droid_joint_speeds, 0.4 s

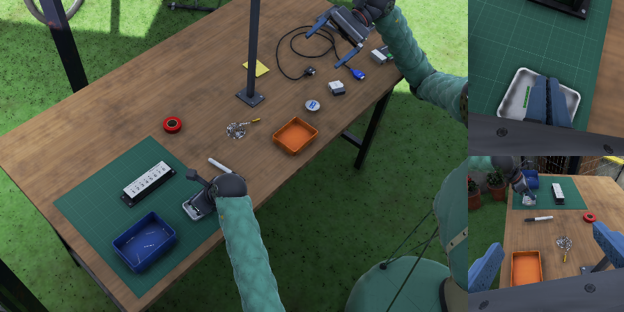R joints -12 48 54 141 -83 77 -28, 474 -465 1055, 74 55 -39, 67 -68 31, 110. L joints 66 22 -73 101 47 -70 -143, 826 -125 786, 48 -37 -80, -62 -79 0, 3. Torso joints 527. Camera 711 570 1906, 1 -61 -80, -100 -3 1

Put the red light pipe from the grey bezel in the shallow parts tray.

[0.00, 0.00, 0.00, 0.00, 0.00, 0.00, 0.00, 0.00, 0.00, 0.00, 0.00, -0.01, 0.01, 0.00, 0.00, 0.83, 0.000]
